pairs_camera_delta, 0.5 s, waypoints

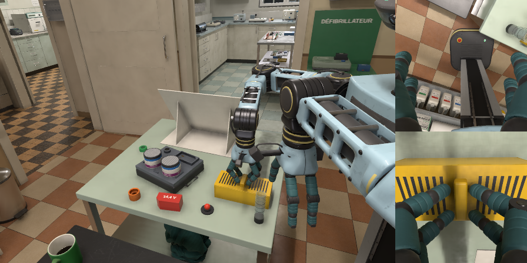R 157 157 867, 6 88 47, -93 -13 35, 21, tips 19 -20 129, 19 17 129, -19 17 129, -19 -17 129. L 195 136 538, 5 88 47, -3 -47 88, 112, tips 19 66 131, 19 -66 131, -19 -66 131, -19 66 131. Base. Camera 632, -5 -88 -47

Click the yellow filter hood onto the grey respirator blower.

R: position x=+0 y=+2 z=+1 rotation rx=+0.0 ry=+0.0 rz=+0.1 grip=+12 thumb thumb_x=+0 thumb_y=-5 thumb_z=+2 index index_x=+0 index_y=+7 index_z=+2 middle middle_x=+0 middle_y=+7 middle_z=+3 ring ring_x=+0 ring_y=-7 ring_z=+2 | L: position x=+0 y=+0 z=+0 | base forward=+0 left=+0 turn_left=+0.0
